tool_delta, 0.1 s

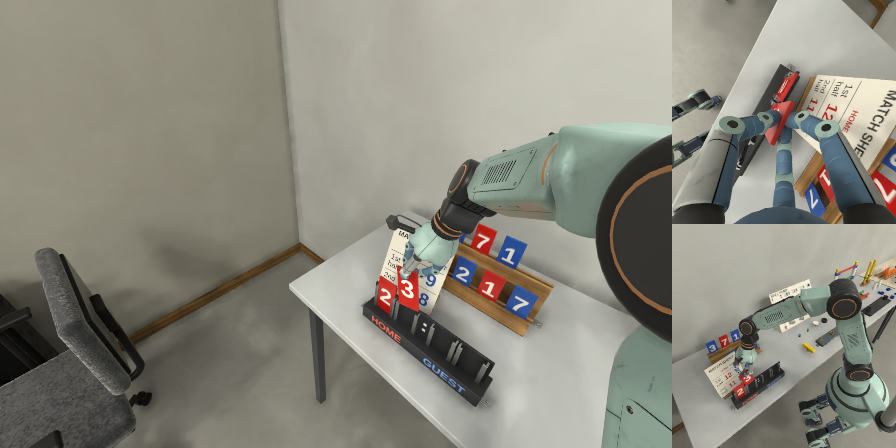R 161 463 467, -26 94 21, 70 3 71, 2, tips 0 -13 146, 6 4 146, -7 4 145. Base. Camera 667, 0 58 81, 100 0 0

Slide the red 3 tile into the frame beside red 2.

R495500501500505499498t500511494i491492494m510493493
